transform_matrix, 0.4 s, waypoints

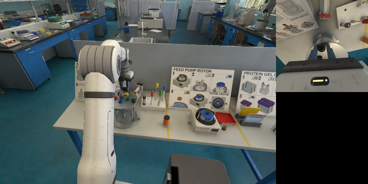R 140 -588 975, 0 0 -100, -99 14 0, 31. Base. Head -80 37. Camera -61 64 1458, 14 -79 -60, -98 -17 0
matrix: -0.141 -0.990 0.002 0.140 -0.990 0.141 0.003 -0.588 -0.003 -0.002 -1.000 0.975; gripper: 0.031
base: 0.000 0.000 0.000
head: -1.397 0.649

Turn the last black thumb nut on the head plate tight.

matrix: -0.133 -0.991 0.002 0.140 -0.991 0.133 0.003 -0.588 -0.004 -0.002 -1.000 0.975; gripper: 0.015
